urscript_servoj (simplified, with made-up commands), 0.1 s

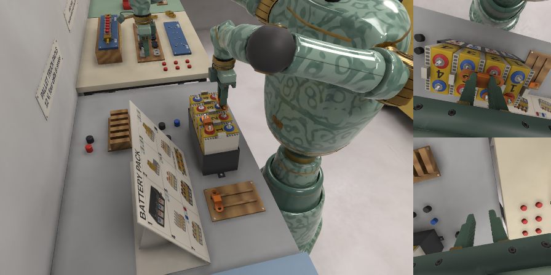R joints 122 77 -124 84 -113 98 -14, 441 -545 215, 2 0 -100, -18 -98 -1, 26. L joints 114 -10 -105 100 129 -83 119, 305 -111 218, 0 1 -100, 18 98 1, 21. Torso joints 353. Base. Camera 675 588 772, -30 -67 -68, -91 40 1
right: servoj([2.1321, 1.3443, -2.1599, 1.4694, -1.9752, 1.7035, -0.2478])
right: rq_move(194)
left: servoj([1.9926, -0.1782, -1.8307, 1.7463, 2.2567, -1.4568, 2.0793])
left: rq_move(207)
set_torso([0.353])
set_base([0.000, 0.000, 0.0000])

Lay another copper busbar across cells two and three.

right: servoj([2.1306, 1.3440, -2.1599, 1.4679, -1.9735, 1.7020, -0.2487])
left: servoj([1.9884, -0.1862, -1.8301, 1.7410, 2.2476, -1.4509, 2.0826])
left: rq_move(255)
set_base([0.000, 0.000, 0.0001])
